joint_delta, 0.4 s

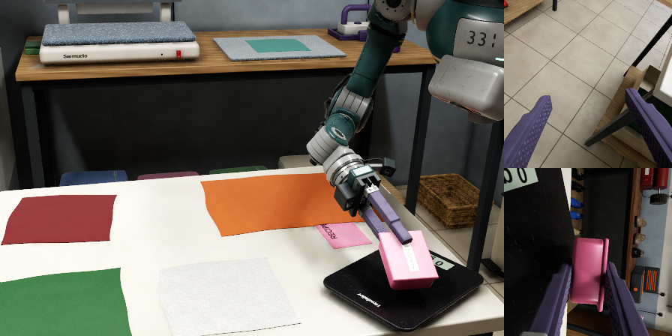R joints 4 18 -13 97 73 -52 37, 388 -39 80, 47 79 -39, 32 26 91, 32. L joints -38 42 34 114 -97 50 -20, 311 336 98, 70 -33 -63, -18 -94 30, 80. Torso joints 635. Camera 1247 196 578, -79 -46 -40, -51 86 2

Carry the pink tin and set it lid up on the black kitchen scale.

R498495498478508509477490 L500500500500501500499500
